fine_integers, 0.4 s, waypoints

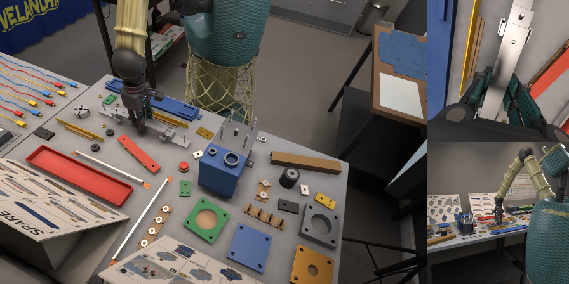R 609 -446 40, -1 0 -100, 82 -57 -1, 32. Base. Camera 1213 -364 668, -60 18 -78, 19 98 8
60874,-44643,4032,-27730,-14596,80,3171,0,0,0

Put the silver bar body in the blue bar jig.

54221,-43293,8759,-27763,-14628,24,117,26,0,4
